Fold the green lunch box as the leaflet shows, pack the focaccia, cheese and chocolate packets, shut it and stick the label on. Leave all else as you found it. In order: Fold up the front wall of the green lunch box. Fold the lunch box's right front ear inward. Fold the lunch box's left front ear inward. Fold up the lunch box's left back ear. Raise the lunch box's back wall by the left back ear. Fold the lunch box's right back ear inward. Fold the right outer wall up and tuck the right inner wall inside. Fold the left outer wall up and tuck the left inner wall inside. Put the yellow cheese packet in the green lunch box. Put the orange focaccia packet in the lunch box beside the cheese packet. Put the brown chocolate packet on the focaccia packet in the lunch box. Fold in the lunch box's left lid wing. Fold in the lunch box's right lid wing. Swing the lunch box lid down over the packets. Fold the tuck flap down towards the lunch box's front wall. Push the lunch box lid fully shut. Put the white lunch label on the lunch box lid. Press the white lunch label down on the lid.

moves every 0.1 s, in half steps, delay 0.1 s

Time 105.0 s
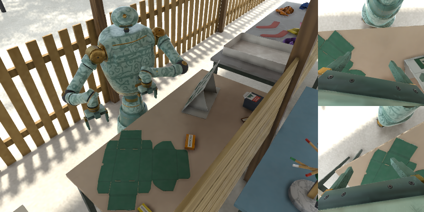C540 R397746505500600500584500555110e346722547 L470743556499600500584500554110e530703596

hold
B500499501
B499496502
B499491504
B498486506
R498500499 B498481508
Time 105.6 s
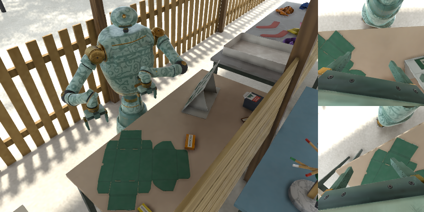C540 R396746504500600500583500555110e345722546 L469743556499600500584500554110e529703596

B497477509
B497473511
B496469513
B496465515
B496461516
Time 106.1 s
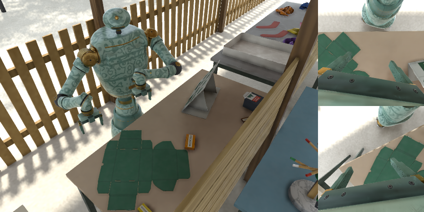C540 R389746496500600500581500558110e337722537 L460743551499600500582500558110e519703593

B495458517
B495456519
L499498502 B495453520
B495451521
B494450521
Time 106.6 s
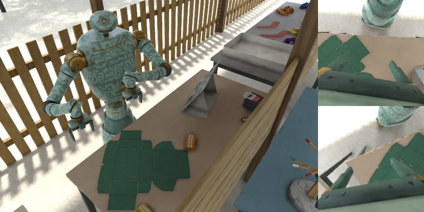C540 R376746481500600500577500564110e321722517 L443743541499600500577500564110e497703588

B494449521
B494448522
B494448522
B494448522
B495448521
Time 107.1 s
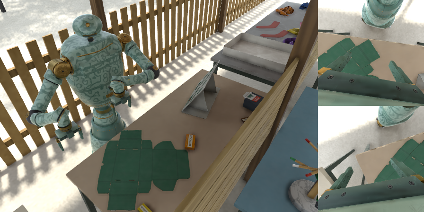C540 R365746466500600500572500570110e309722501 L428743531499600500572500569110e481703582

B495449521
B495451521
B494453520
B495455519
B495458518
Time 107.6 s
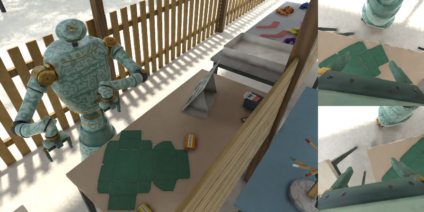C540 R355746450500600500566500575110e296722479 L413743519499600500567500574110e461703573

B495461516
B496464515
B496468513
B497472512
B497476510
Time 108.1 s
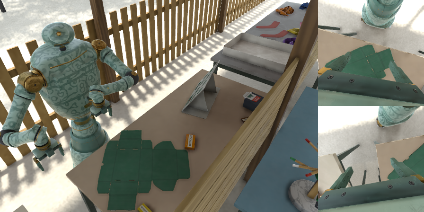C540 R348746436500600500562500579110e286722460 L401743508499600500563500578110e445703565

B498480508
B498485506
B499490505
B499495503
hold
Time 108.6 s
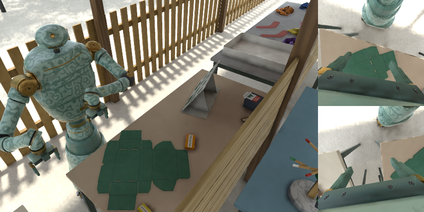C540 R346746431501600500560500580110e284722454 L398743505499600500561500579110e440703562

hold
hold
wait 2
L500498500
L501498496497500501500
L502498488494498500500e502496501
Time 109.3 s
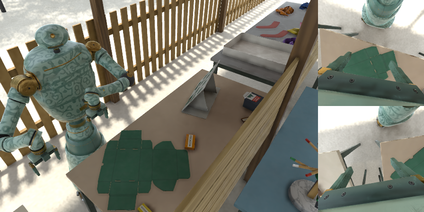C540 R346746431500600500560500580110e284722454 L398743505499600500561500579110e440703562

L505496481489496500500e504492500
L508494473487498499500e506488500
L509492465483498500500e508488501
L513488456477498500500e507486503
L516484448472498500500e509486504
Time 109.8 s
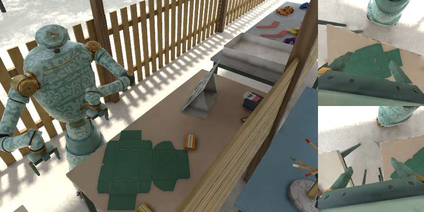C540 R346746431500600500560500580110e284722454 L399742499499600491559508580110e441701562

L521476440467500498500e511482504
L525470430463502496500e511482504
L526460420458506492500e511480504
L529446413451510488500e513478505
L533432410446516486500e514476508
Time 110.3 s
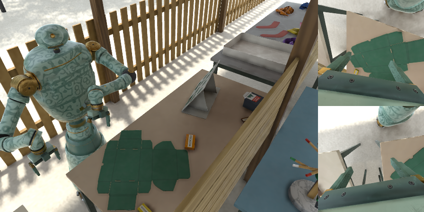C540 R346746431500600500560500580110e284722454 L405735482502592462561530574110e444696563

L533416408441520480500e515474510
L533400410437524474500e514472509
L526384416436530467500e515470510
L518370425432536459500e515470510
L507362438431540450500e515470512
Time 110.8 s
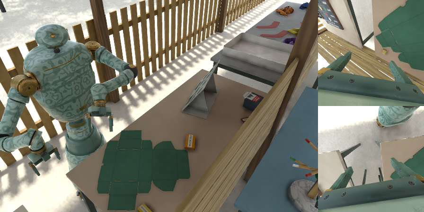C540 R346746431500600500560500580110e284722454 L413710456504555417583545534110e448687565

L494356455432542442500e513470511
L476356474435546436500e511468511
L460364493436548428500e512468513
L446380512438550421500
L435404529442552416500
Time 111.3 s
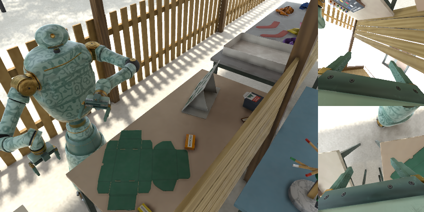C540 R346746431500600500560500580110e284722454 L409677448485508401599503486110e451679567

L429430541446552411500
L426460553450552406500
L430492561456552404500e505468510
L441522563461552401500e503472508
L457548561468550400500e500470504
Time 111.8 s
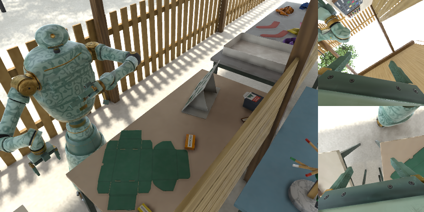C540 R346746431500600500560500580110e284722454 L392662459440495420554423464110e453670570

L478566556473548402500e499464504
L500576549481544405500e497468501
L523582545488540410500e496472499
L543578538493536414500e496470500
L558570533497532418500e494466500
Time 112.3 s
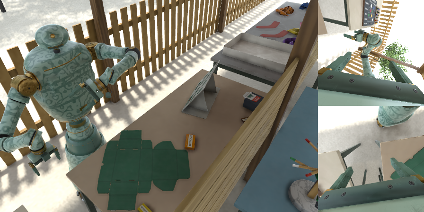C540 R346746431500600500560500580110e284722454 L389679473427541446463409481110e452663571

L568562530502526423500e493468497
L577550528506522429500e493472497
L582538525507518436500e493474497
L581528523510516442500e494476498
L578516521509512448500e494480498
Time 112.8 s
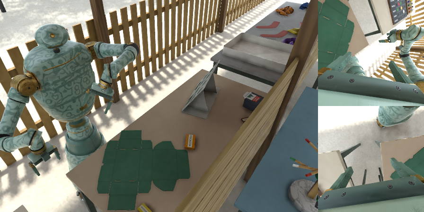C540 R346746431500600500560500580110e284722454 L407694480457582461412452496110e451656571

L569508520509508454500e496482500
L564502518511504461500e494484498
L556498517510504468500e493484495
L544498513508502473500e494486498
L534496511505502481500e497490501
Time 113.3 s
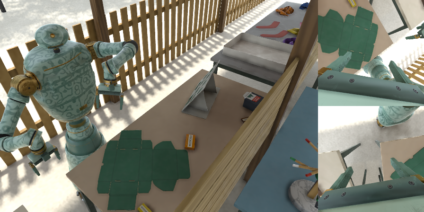C540 R346746431500600500560500580110e284722454 L425697485489595471401489501110e450651571

L522494509503500486500e498494499
L513496505503500493500
L506498502501500496500
hold
hold
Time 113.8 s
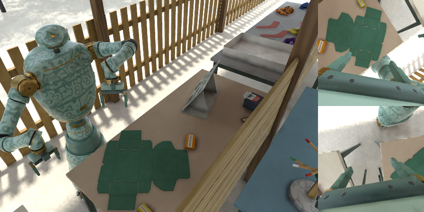C540 R346746431500600500560500580110e284722454 L431696487500597474400500501110e449650571

hold
hold
hold
L497500501
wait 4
R501500498497500501500
R503498497495500502500 L499498502
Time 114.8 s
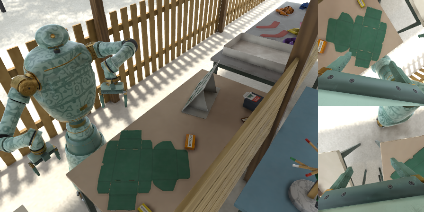C540 R346746431500600500560500580110e284722454 L430696487500597474400500501110e449650571

R507498492490498503500
R511496489484498502500
R514496486480496503500
R515492482477496504500
R519488477471496504500e519502495
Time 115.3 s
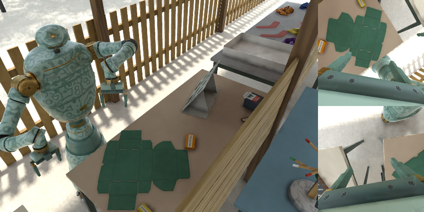C540 R348746429498599489559510580110e286721452 L430696487500597474400500501110e449650571

R525484475466494504500e523502496
R531476475463494503500e524500492
R534468472456494502500e526496489
R538458474451492500500e528496487
R542446475447490499500e528496487
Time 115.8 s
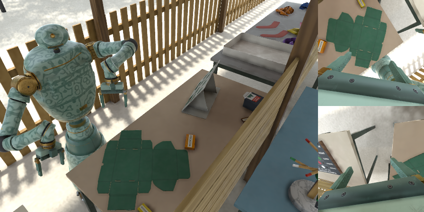C540 R356740422496589454554540574110e293720449 L430696487500597474400500501110e449650571

R547434479444490496500e530494488
R550422487441490492500e533492487
R551410496438490489500e534490485
R549398506436488484500e533488487
R547386516432488482500e534486485
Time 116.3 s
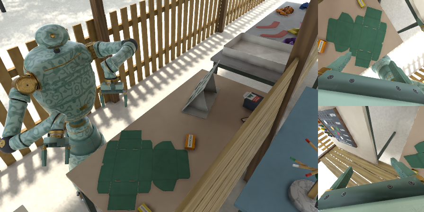C540 R367723418504558419551568552110e300718446 L430696487500597474400500501110e449650571

R538376523428488487500e533484487
R526368523419492499500e530486488
R510360523407504518500e526492493
R500358532394522541500e522498498
R496362556383544560500e520502503
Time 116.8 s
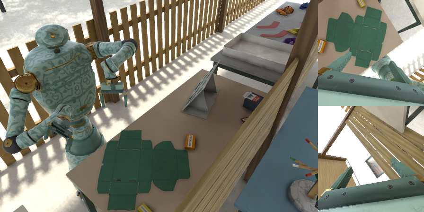C540 R376691423513493401551586501110e308715443 L430696487500597474400500501110e449650571

R501378597377564569500e518508505
R515406641375580568500e517510506
R532444679374592561500e519510507
R547494711371602551500e517508506
R561548727369606535500e517506506
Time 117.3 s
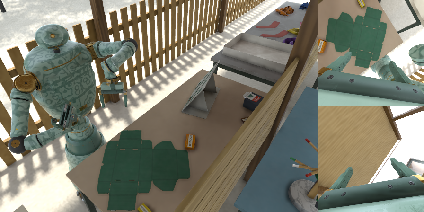C540 R378663451498410457477542412110e313717445 L430696487500597474400500501110e449650571

R562594723367606511500e520502503
R550618705370596482500e527490497
R519604674380580445500e538470485
R477562639396554409500e549442472
R444528607412528383500e557420464
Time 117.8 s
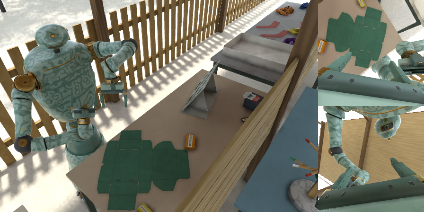C540 R389684505504421562409471470110e320716445 L430696487500597474400500501110e449650571

R434522577425506373500e555404463
R438534549434494372500e550402470
R452546524440484376500e541400477
R468554500445474380500e534402483
R484556481449466388500e528400487
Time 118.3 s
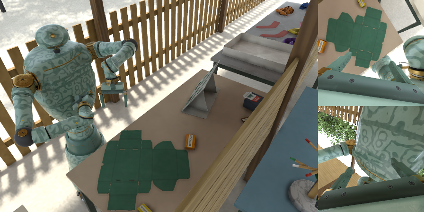C540 R375694524462497592424558470110e333694437 L431696487500597474400500501110e449650571

R498552465450460397500e522404493
R510544452452456407500e512406496
R522532442453454416500e506412500
R531524437454452424500e504414506
R539516431453452433500
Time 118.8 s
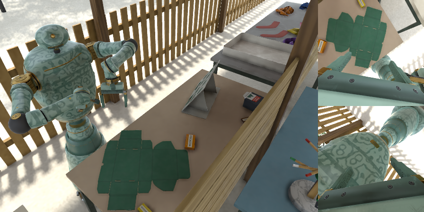C540 R375706514464570562508568428110e338670435 L430696487500597474400500501110e449650571

R544514431454454442500
R547512432457458451500
R546510436462462460500
R541508443467466468500
R536504450469472475500
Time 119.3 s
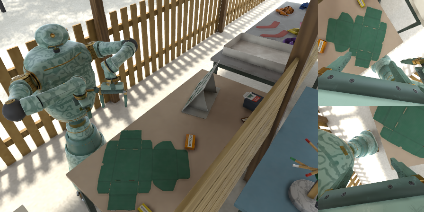C540 R387710496491598519563520425110e337654438 L431696487500597474400500501110e449649571

R534502457473476481500
R527500463478480485500
R520500471483486489500
R513500482488490491500
R507498492493494495500
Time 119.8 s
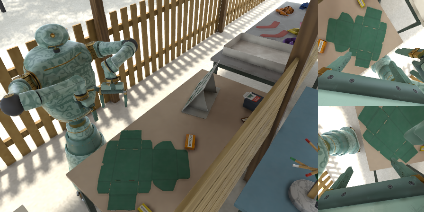C540 R395710485506600496579493439110e337648439 L431696487500597474400500501110e449649571

hold
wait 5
R497498501
hold
hold
R500500506500500500460 L500500496500500500470
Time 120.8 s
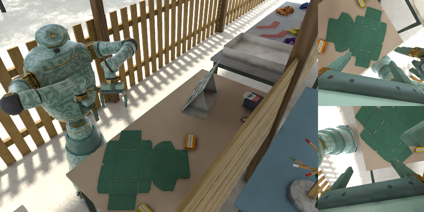C540 R395710484508599494580490441110e337648440 L430696487500597474400500501110e449649571

R500506534500500500460 L500506466
R500514566500500500460 L499514435
R501518582500500500474 L497518418
R501516580 L498516422
R500510551 L500510451
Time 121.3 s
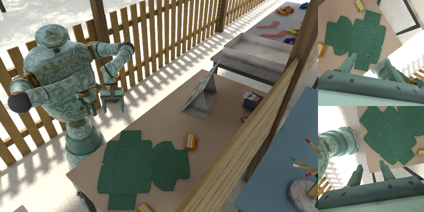C540 R396713495508599493580489441044e346648443 L430699476499597475400499501080e444651561

R498502521503498499500
L499498497
L498498499
hold
hold
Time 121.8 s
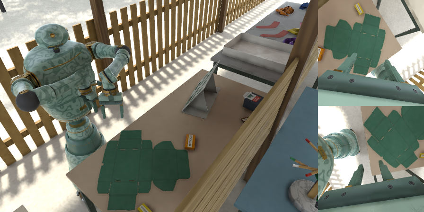C540 R396714502509599494581490442044e350649446 L430700470499597474400500501080e440652556

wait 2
R500502500 L500502500
R500510500e502504501 L500510500e503510499
R500520500e506514502 L500520500e505518498
R500528500e507528498 L500530500e508526497
R500538500e508540495 L500538500e510534497
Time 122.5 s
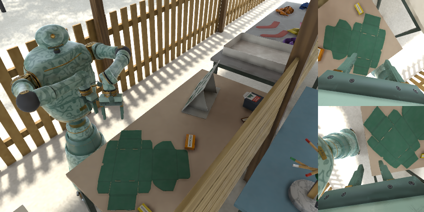C540 R396716502509599494581490442044e351650446 L430702469500597474400500501080e440654556

R500546500e512550492 L500546500e514540497
R500554500e514554492 L500554500e514546497
R500546500e513544494 L500546500e512538496
R499538502e511538494 L499538502e512536496
R499536502e511540494 L499536502e512536496
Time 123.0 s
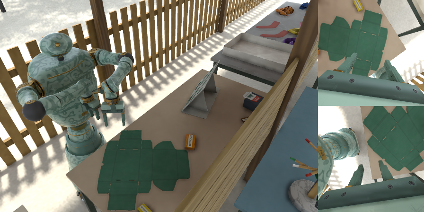C540 R396729501508599494581490442044e354662444 L431715469500597474400500501080e444665555

R499538502499500502500e511540494 L500538500502500501500e512536496
R500540500e514542492 L500540500e512538496
R500542500e512548490 L498544499e515542495
R500544500e512550490 L498544499e517544496
R499546502e514550491 L500544500e518544498
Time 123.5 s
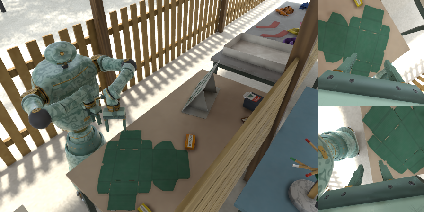C540 R396739501508600494581490442044e357673442 L431725469499597475400500501080e447675554

R499542502500500500500e514544492 L499542502e516540498
R499532502e509534493 L499532502e515532499
R497534501e512538492 L499534502e514534497
R498538499e514542492 L500538500e514536497
R500536500e514538492 L500536500e514532497
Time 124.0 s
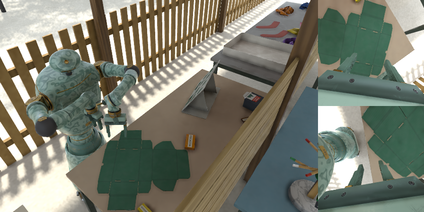C540 R396749501508600494581490442044e361685440 L431736469499597475400500501080e451685553

R499534502e514540492 L497536501e517534496
R499538502e516544491 L497538501e517540496
R500536500e514540491 L498536499e515536495
R500536500e514538492 L500534500e517534496
R497538501e516540491 L499536502e517538496
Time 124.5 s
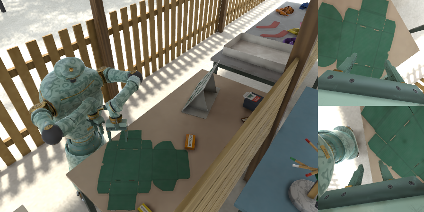C540 R396759501508600494581490442044e365695438 L431746469499597475400500501080e455694552

R499538502e518542492 L499536502e517538496
R499534502e518540492 L497534501e515534495
R497534501e518540492 L497534501e515534495
R497534501e518538492 L497532501e517534496
R499526502e517534494 L497524501498500499500e517530496
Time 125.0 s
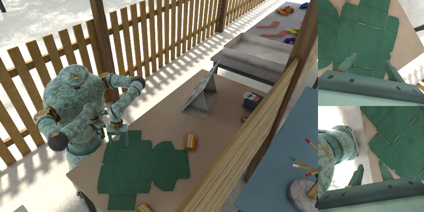C540 R396770501508600494580490441044e370708436 L431756469500597475400500501080e460705550

R499514502e512522496 L497514501e510518497
R497504503499500497500 L497502501
L497498503
R497500501500500500500
hold
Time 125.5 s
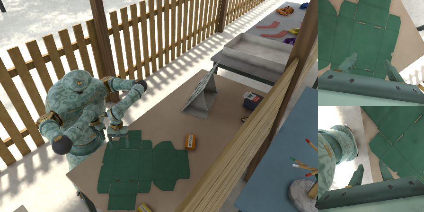C540 R396773502509599494580489442044e372710436 L430758469500597474400500501080e461707550

hold
L523526500
L548554499
R502502501 L562568500
L560568500
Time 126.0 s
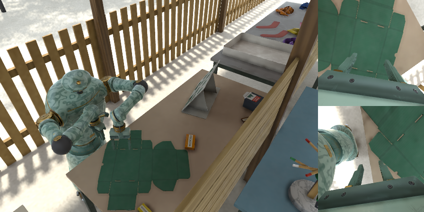C540 R396773502508599494580490441044e372710436 L435764469500597474400500501080e463711551

L559564501
L559566501
L560566500
L554564499
L534548500
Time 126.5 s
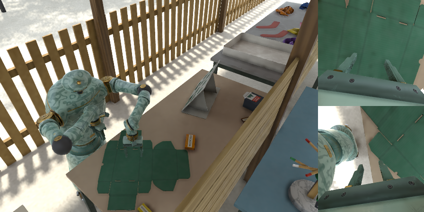C540 R396773502508599494580490441044e372710436 L451782469499597474400500501080e467722554

L515532501
L504524501
L500522500
L500516500
hold
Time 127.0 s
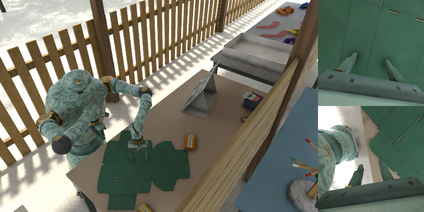C540 R396773502508599494580490442044e372710436 L456790469500596474400500501080e468727555

hold
hold
L500514500502512501500
L502510501502522501500
L504510501500526500500
L507510503500526500500
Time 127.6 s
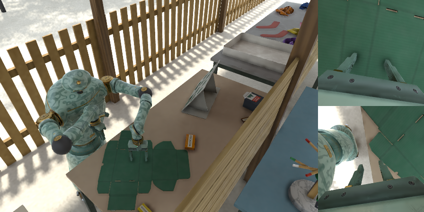C540 R396773502508599494580490441044e372711436 L456790469498597474400500508080e468727555

L511510504500526500500
R504500500 L513510505501526498500
R525502497 L516510504501526498500
R547504495500502500500 L521510506503526499500
R562506494 L523510507501526498500
